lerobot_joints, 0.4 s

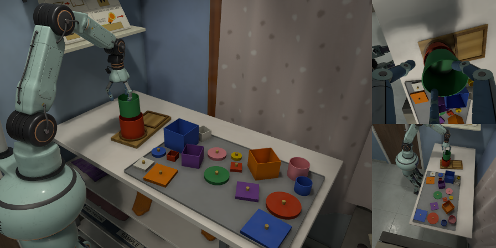R joints -13 21 100 -2 53 49, 481 110 240, 2 -1 -100, 83 -56 2, 82, tips 0 -51 147, 41 25 147, -41 25 147. Torso joints 314. Base. Camera -371 -966 862, 67 54 -51, 62 -79 -2
{"j1.pos": -13.3, "j2.pos": 21.0, "j3.pos": 100.2, "j4.pos": -2.2, "j5.pos": 53.2, "j6.pos": 48.6, "grip.pos": 58, "thumb_x.pos": 0.0, "thumb_y.pos": -50.8, "thumb_z.pos": 146.6, "index_x.pos": 41.0, "index_y.pos": 24.8, "index_z.pos": 146.6, "middle_x.pos": -41.1, "middle_y.pos": 24.9, "middle_z.pos": 146.8, "t1.pos": 313.9, "forward.pos": 0.0, "left.pos": 0.0, "turn_left.pos": 0.0}

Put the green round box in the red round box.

{"j1.pos": -13.1, "j2.pos": 21.3, "j3.pos": 100.6, "j4.pos": -2.2, "j5.pos": 52.5, "j6.pos": 48.4, "grip.pos": 100, "thumb_x.pos": 0.0, "thumb_y.pos": -51.0, "thumb_z.pos": 146.6, "index_x.pos": 87.9, "index_y.pos": 32.8, "index_z.pos": 135.6, "middle_x.pos": -87.7, "middle_y.pos": 32.9, "middle_z.pos": 135.2, "t1.pos": 314.0, "forward.pos": -0.1, "left.pos": -0.1, "turn_left.pos": 0.0}
